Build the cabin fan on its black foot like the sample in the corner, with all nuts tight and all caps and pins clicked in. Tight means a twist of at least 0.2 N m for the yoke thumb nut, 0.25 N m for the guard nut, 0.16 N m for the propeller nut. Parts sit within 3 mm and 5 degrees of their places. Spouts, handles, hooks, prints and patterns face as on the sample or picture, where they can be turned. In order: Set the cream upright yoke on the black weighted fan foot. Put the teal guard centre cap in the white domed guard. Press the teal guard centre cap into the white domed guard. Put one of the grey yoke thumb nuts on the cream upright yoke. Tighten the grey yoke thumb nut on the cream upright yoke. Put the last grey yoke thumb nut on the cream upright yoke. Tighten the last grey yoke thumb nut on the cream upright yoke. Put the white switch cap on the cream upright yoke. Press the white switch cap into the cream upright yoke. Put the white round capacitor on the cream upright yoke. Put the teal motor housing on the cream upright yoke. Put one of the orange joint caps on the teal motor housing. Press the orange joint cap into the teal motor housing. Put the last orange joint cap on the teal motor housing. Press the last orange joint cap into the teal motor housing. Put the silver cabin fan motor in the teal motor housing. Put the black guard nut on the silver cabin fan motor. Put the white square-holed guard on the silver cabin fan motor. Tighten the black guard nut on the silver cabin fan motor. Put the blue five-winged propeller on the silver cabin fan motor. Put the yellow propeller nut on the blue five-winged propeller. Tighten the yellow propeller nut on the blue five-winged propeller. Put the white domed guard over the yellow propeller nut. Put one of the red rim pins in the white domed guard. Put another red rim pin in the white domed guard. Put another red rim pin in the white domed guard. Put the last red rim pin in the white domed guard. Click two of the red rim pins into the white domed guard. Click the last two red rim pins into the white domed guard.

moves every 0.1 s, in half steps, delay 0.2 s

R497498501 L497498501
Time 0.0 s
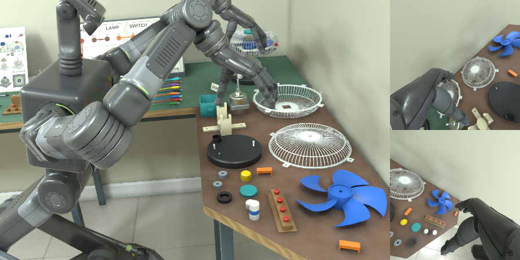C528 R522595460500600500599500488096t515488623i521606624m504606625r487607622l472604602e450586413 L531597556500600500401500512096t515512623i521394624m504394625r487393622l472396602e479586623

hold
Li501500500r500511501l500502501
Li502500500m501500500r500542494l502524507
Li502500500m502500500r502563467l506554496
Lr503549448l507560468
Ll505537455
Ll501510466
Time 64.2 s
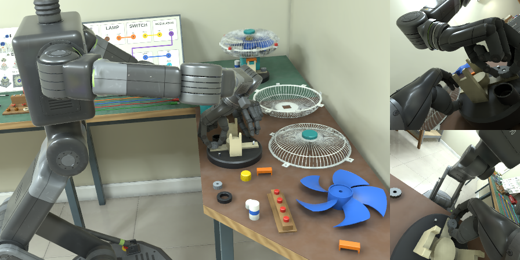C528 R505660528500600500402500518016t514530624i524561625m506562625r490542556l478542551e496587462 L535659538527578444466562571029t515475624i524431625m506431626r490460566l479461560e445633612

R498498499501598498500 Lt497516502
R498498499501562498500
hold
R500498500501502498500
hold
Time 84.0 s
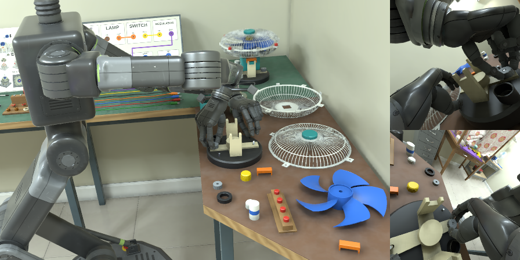C528 R505661528499600499423499436017t514530624i524561626m506562625r490543556l478542551e498585481 L535659538527578444466562570029t515475624i524431625m506431626r490460566l479461560e445633612

R498498499501546498500
R499498497500544500500
R500498500500544500500
R500498500500546500500
R498498499501546498500e498496466
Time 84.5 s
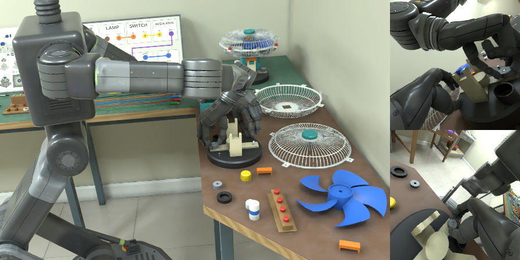C528 R505661528499600499404499473017t514530624i524561626m506562625r490543556l478542551e498587474 L535659538527578444466562571029t515475624i524431625m506431626r490460566l479461560e445633612

R498498499501546498500
R498498499502544501500
R498498499502544501500
R498498499500546500500 Lt497516502
R498498499500546500500
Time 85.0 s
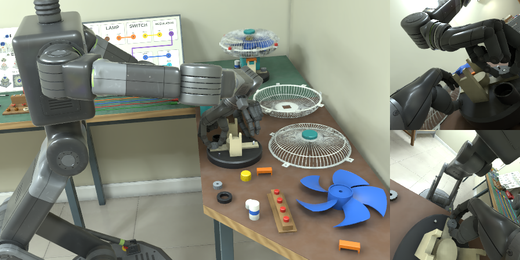C528 R505661528499600500401499514017t514530624i524561626m507562625r490543556l478542551e497587465 L535659538527578444466562571029t515475624i524431625m506431626r490460566l479461560e445633612

R498498499500546500500
R498498499500544500500t506518494i498489496
R500498500500542500500
R500498500501534498500
R500498500501522498500
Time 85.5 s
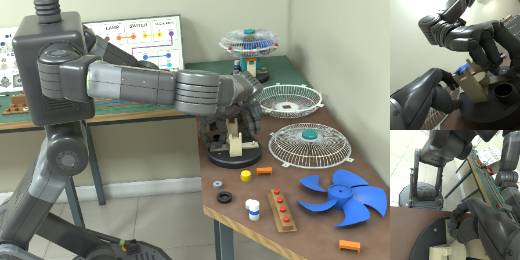C528 R505661528499600500415499553016t513530624i524561626m507562625r490543556l478542551e495587455 L535659538527578444466562571029t515475625i524431625m506431626r490460566l479461560e445633612

R500498500500516500500
R500498500500516500500
R498498499500516500500 Lt498517501
R500498500500494500500
Rt507518494m499491496 Lt498517500
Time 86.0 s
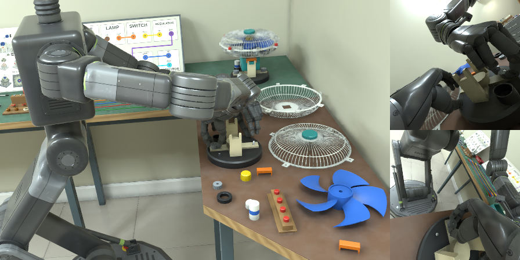C528 R505661528500600500425500567016t513530624i524561625m507562625r490543556l478542551e493586450 L535659538527578444466562571029t515475625i524431625m506431626r490460566l479461560e445633612

hold
hold
hold
R497498501501488498500t504510497i498494498m500495498
R497496501499470497500t500501500i500499500m500499500
R498498499498440499500t500499500i500501500m500501500
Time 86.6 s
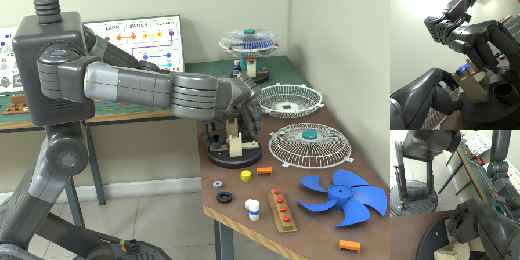C528 R505661528499600500421499562016t514530624i524561626m506562625r490543556l478542551e494587452 L535659538527578444466562571029t515475623i524431625m506431626r490460566l479461560e445633612

R498498499500416500500t500499500i500501500m500502500 Lt497516502
R497498501500404500500t500499500i500501500m500502500
R497498501500402500500t500498500i500503500m500502500
R499498502498400499500t499497500i500503500m500503500
R499498502498400499500
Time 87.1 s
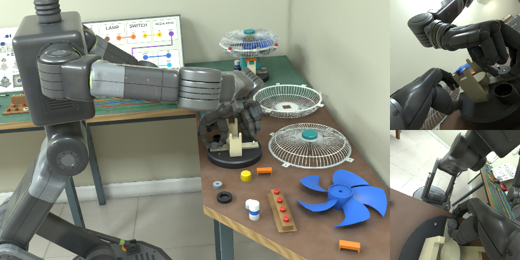C528 R505660528500600501400500501022t515527624i524564626m506564625r490543556l478542551e498587469 L535659538527578444466562571029t515475624i524431625m506431626r490460566l479461560e445633612

R499498502500402500500t500499500i500503500m500502500r500499502l500499501e501482558
R498498499500402500500t501500500r500497503l500499503
R498498499501402498500m500501500r500498506l500499503
R498498499500402500500r500499504l501499505
R500498500500402500500l500500503
